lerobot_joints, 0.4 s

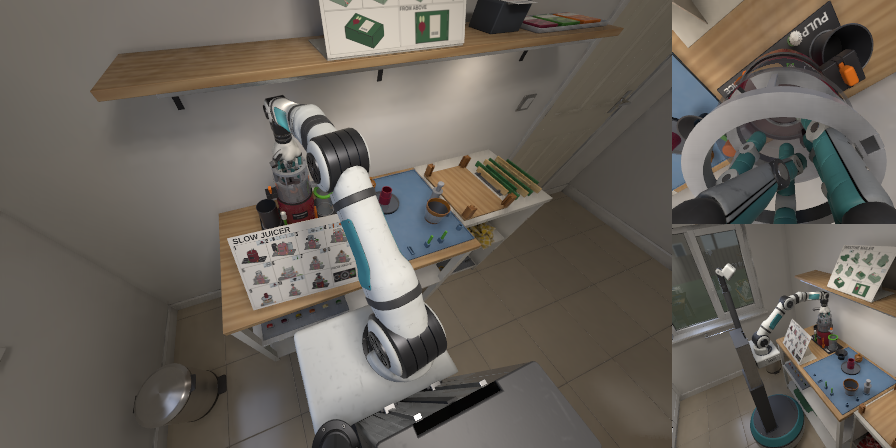R joints -7 46 59 0 74 7, 739 88 276, 0 -1 -100, 100 2 0, 39, tips 0 26 130, 29 -10 156, 18 26 157, -12 22 155, -28 -9 156. Torso joints 777. Base. Head -20 52. Camera 14 162 856, 58 -21 -79, -34 -94 0
{"j1.pos": -7.4, "j2.pos": 46.3, "j3.pos": 59.2, "j4.pos": -0.3, "j5.pos": 74.4, "j6.pos": 6.5, "grip.pos": 25, "thumb_x.pos": 0.0, "thumb_y.pos": 25.6, "thumb_z.pos": 130.0, "index_x.pos": 29.1, "index_y.pos": -10.3, "index_z.pos": 156.1, "middle_x.pos": 17.8, "middle_y.pos": 26.5, "middle_z.pos": 156.5, "ring_x.pos": -12.3, "ring_y.pos": 22.3, "ring_z.pos": 155.4, "little_x.pos": -28.5, "little_y.pos": -9.1, "little_z.pos": 156.0, "t1.pos": 777.2, "forward.pos": 0.0, "left.pos": 0.0, "turn_left.pos": 0.0, "pan.pos": -20.0, "tilt.pos": 52.0}

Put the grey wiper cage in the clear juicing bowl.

{"j1.pos": -7.5, "j2.pos": 48.6, "j3.pos": 62.2, "j4.pos": -0.3, "j5.pos": 68.9, "j6.pos": 6.6, "grip.pos": 27, "thumb_x.pos": 0.0, "thumb_y.pos": 25.7, "thumb_z.pos": 129.9, "index_x.pos": 35.1, "index_y.pos": -13.8, "index_z.pos": 156.9, "middle_x.pos": 19.6, "middle_y.pos": 32.1, "middle_z.pos": 157.1, "ring_x.pos": -12.0, "ring_y.pos": 21.9, "ring_z.pos": 155.0, "little_x.pos": -35.5, "little_y.pos": -10.9, "little_z.pos": 156.8, "t1.pos": 777.2, "forward.pos": -0.1, "left.pos": -0.2, "turn_left.pos": 0.0, "pan.pos": -19.9, "tilt.pos": 52.0}
